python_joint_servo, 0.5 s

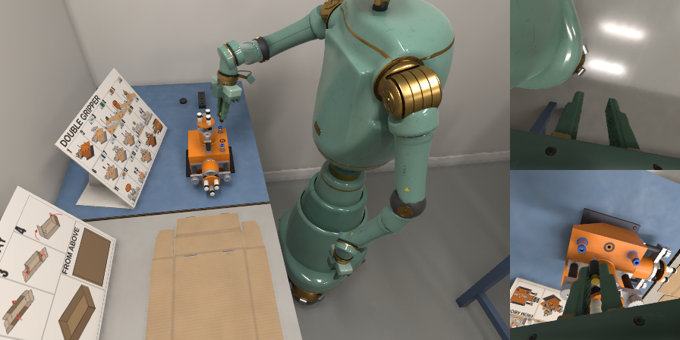R joints 56 27 -55 109 99 -129 80, 463 -109 982, 18 10 -98, -49 87 -1, 13. L joints -12 19 -35 50 18 -30 36, 74 283 483, 0 0 -100, 2 100 0, 30. Torso joints 377. Base. Camera 512 805 1638, -13 -69 -71, -99 16 3
right.servo_j([0.976, 0.480, -0.954, 1.911, 1.730, -2.254, 1.389])
right.gripper.move(0.013)
left.servo_j([-0.215, 0.327, -0.608, 0.881, 0.316, -0.523, 0.629])
left.gripper.move(0.030)
torso.move(0.377)
base.move(0.000, 0.000, 0.000)

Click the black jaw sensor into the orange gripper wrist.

right.servo_j([0.902, 0.379, -0.980, 1.819, 1.546, -2.167, 1.311])
right.gripper.move(0.000)
left.servo_j([-0.216, 0.328, -0.608, 0.883, 0.316, -0.524, 0.630])
